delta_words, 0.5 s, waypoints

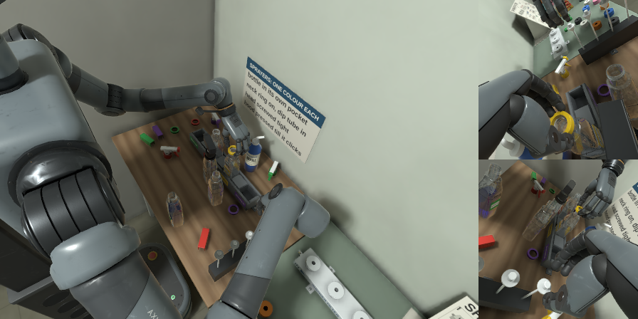R 146 700 364, 0 100 0, -36 0 93, 36, tips 17 20 124, 26 73 124, 6 73 125, -15 74 121. L 44 717 648, 0 100 0, -72 0 69, 34, tips 17 -20 123, 26 -69 125, 6 -71 124, -14 -64 121. Base. Camera 907, 7 77 64, 100 -9 0

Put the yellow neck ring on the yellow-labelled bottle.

R open 1t500500500i500500500r500500500 L left 1 down 12 near 1 close 15t502486498i499508498m500506498r500500500 B500500500
